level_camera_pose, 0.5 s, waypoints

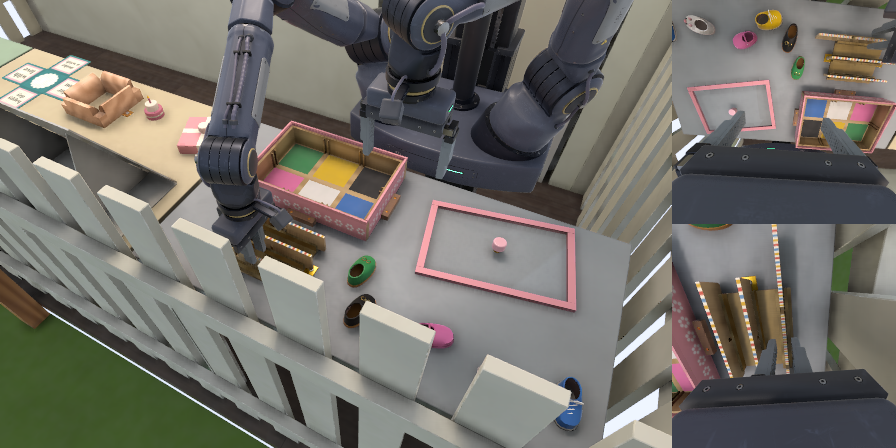R -174 661 483, 0 100 0, -47 0 -88, 20. L 88 465 512, 0 100 0, -88 0 47, 110. Base. Camera 732, -3 77 63, 100 4 0
R456665371500600500453500412020 L522616378500600500412500547110 B500500500

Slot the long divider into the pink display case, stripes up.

R456671371500600500452500412000 B500499500
